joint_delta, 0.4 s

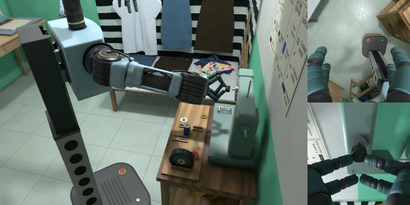R joints 76 43 -115 108 -14 -105 -61, 566 -283 230, 83 -56 0, 0 0 -100, 16, tips 19 -16 109, 19 17 109, -19 9 106, -19 -9 106. L joints 159 59 -127 104 127 -107 130, 381 293 475, 0 0 -100, 0 -100 0, 112, tips 19 66 131, 19 -66 131, -19 -66 131, -19 66 131. Torso joints 720. Base. Camera -116 -927 819, 36 72 -59, 87 -48 -5

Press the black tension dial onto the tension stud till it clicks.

R501502499495500505499485t500502498i500496498m500503502r500497502 B500500500
